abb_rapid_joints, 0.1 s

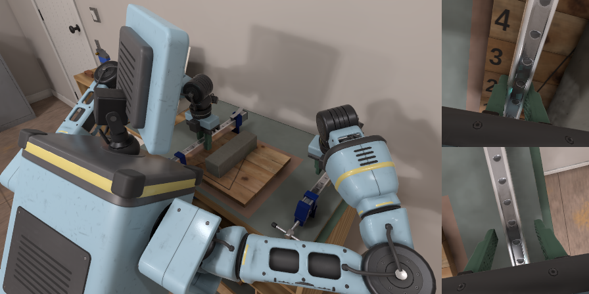R joints 149 80 -87 116 93 -101 47, 467 -431 78, 25 -6 -97, -20 -98 1, 55. L joints 152 10 -94 96 -65 88 74, 445 -24 65, -1 0 -100, -19 -98 0, 23. Torso joints 244. Base. Camera -133 -464 612, 66 43 -61, 50 -86 -6
T_ROB_R: MoveAbsJ [148.5,80.0,-86.5,115.7,92.9,-100.6,46.6], vmax, fine, tool0;
T_ROB_R: g_MoveTo 54.9;
T_ROB_L: MoveAbsJ [152.3,10.0,-93.9,96.4,-64.7,88.0,73.9], vmax, fine, tool0;
T_ROB_L: g_MoveTo 22.8;
Set_torso [243.7];
Set_base [0.0,0.0,0.0];

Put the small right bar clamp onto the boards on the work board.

T_ROB_R: MoveAbsJ [147.6,80.5,-86.8,116.3,92.6,-99.5,46.7], vmax, fine, tool0;
T_ROB_L: MoveAbsJ [152.3,10.1,-93.9,96.6,-64.6,88.0,74.1], vmax, fine, tool0;
T_ROB_L: g_MoveTo 0.0;
